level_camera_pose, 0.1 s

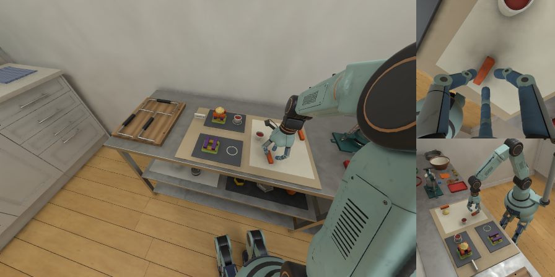R 301 525 377, -1 100 0, 100 1 -2, 37, tips 0 -27 146, 23 13 147, -23 14 147. Base. Camera 581, 0 75 66, 100 0 0
R575631344499600500600501498037t500500500i500500500m500500500 B500500500

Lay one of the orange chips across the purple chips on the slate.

R575632344500600500600500499037
